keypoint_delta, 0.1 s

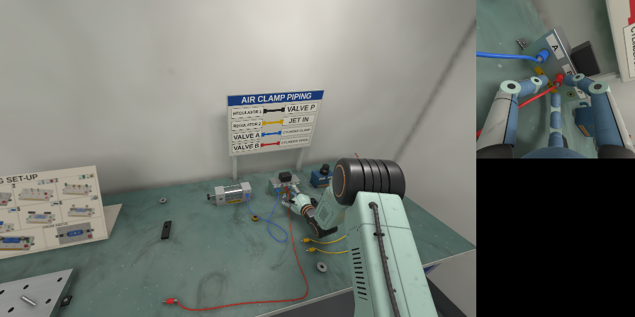R 252 632 649, -23 26 94, 82 -48 33, 30, tips 0 -23 147, 20 12 147, -20 12 146. Base. Head -13 33. Camera 1528, 0 55 83, 100 0 0

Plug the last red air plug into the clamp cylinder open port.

R502485490502499501494503499t500500500i500500500m500500500 B500500500
